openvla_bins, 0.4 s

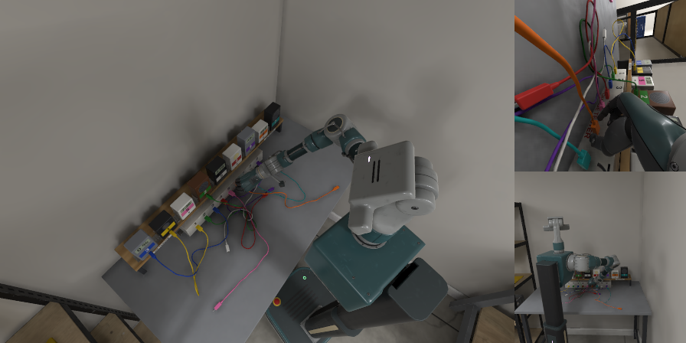R -82 67 1249, -56 9 82, -58 67 -47, 16, tips 16 25 124, 15 68 125, 7 44 70, -10 40 61, -22 40 55. Base. Camera 1119, 0 -55 -83

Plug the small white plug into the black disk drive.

153 123 100 124 141 138 42 128 128 128 128 128 128 127 128 129 128 127 130 128 127 131 128 128 128
